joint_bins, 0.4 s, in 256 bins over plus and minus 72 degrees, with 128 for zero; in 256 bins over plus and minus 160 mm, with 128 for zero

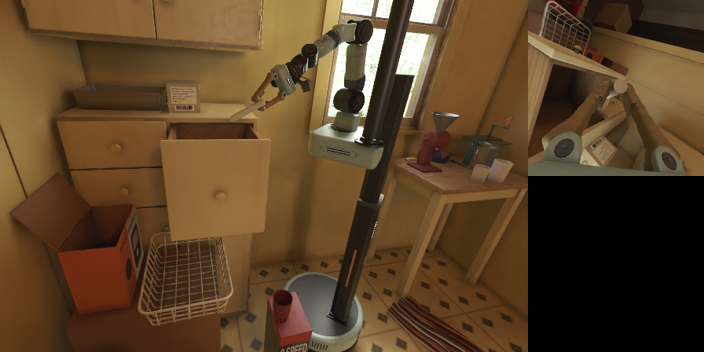R joints -59 -3 126 56 8 31, 237 339 1216, 31 74 -60, 27 53 80, 16. Torso joints 853. Camera -163 990 1326, 45 -79 -41, -85 -52 6

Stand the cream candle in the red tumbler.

108 153 119 171 134 122 35 128
